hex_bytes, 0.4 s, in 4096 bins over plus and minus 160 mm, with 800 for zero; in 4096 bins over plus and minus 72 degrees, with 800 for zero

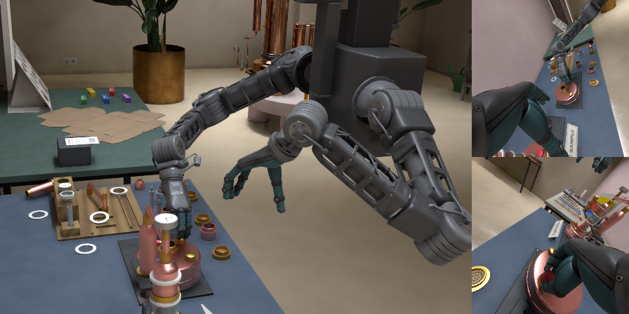R -109 745 1420, 0 100 0, 30 0 -95, 17, tips 14 30 124, 24 63 126, 6 62 125, -10 41 57. L 71 518 1149, 0 100 1, 82 0 -58, 96, tips 15 12 123, 21 -106 124, 4 -106 125, -13 -107 122. Base. Camera 851, 2 35 94, 100 -5 0

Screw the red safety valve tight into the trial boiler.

8118087FD8018009E5FAC8008008008008008008008008007F38157EF800800800800800800000800800800800800800800800800800800800800800800
